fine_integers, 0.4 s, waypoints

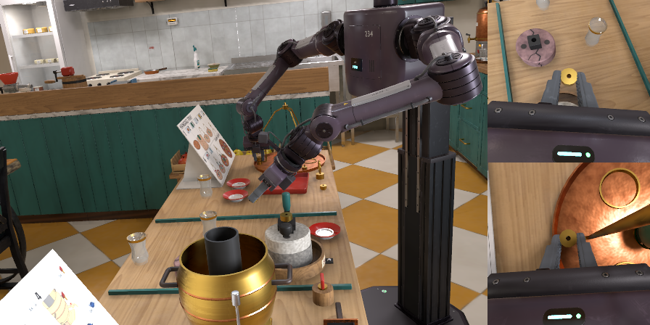R 265 -611 37, -24 -44 -86, -88 47 0, 23. L 593 153 191, 49 -51 -71, -72 -70 0, 22. Base. Camera 1009 1233 651, -33 -90 -30, -92 37 -10
26498,-61054,3692,13747,-22819,3687,2270,59260,15299,19147,24498,-10296,10073,2239,0,0,0

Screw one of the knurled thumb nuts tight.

26609,-61071,3691,12502,-23510,3359,1362,59220,15313,19193,24492,-10294,10083,1329,-1,4,2
